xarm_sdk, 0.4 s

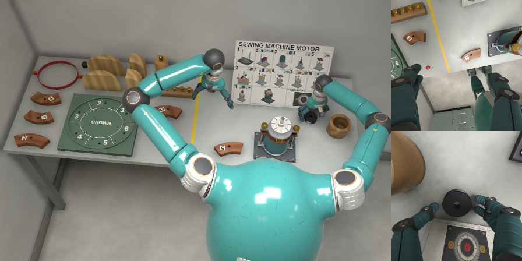R 571 -215 27, 0 0 -100, -27 96 0, 67, tips 0 -43 146, 12 41 147, -12 41 147. L 408 223 306, 0 0 -100, -25 -97 0, 126, tips 0 75 146, 12 -74 147, -12 -74 147. Base. Camera -573 157 1668, 52 7 -85, 12 -99 -1
right.set_servo_cartesian([571.4, -215.4, 27.1, 180.0, 0.1, -164.1])
right.set_gripper_position(450)
right.move_thumb(0.0, -42.7, 145.7)
right.move_index(11.5, 41.3, 146.9)
right.move_middle(-11.5, 40.9, 146.6)
left.set_servo_cartesian([407.6, 222.5, 306.3, 179.9, 0.0, -14.5])
left.set_gripper_position(850)
left.move_thumb(0.0, 75.2, 145.6)
left.move_index(11.5, -74.1, 146.6)
left.move_middle(-11.5, -74.2, 146.5)
base.move(0.0, 0.0, 0.0)

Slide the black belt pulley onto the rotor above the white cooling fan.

right.set_servo_cartesian([571.4, -216.4, 17.1, 180.0, 0.1, -164.1])
right.set_gripper_position(436)
right.move_thumb(0.0, -40.0, 145.7)
right.move_index(11.5, 39.1, 146.9)
right.move_middle(-11.5, 38.6, 146.6)
left.set_servo_cartesian([407.6, 222.6, 306.5, 179.9, 0.0, -14.5])
left.move_thumb(0.0, 74.4, 145.9)
left.move_index(11.5, -74.5, 146.4)
left.move_middle(-11.5, -74.1, 146.6)
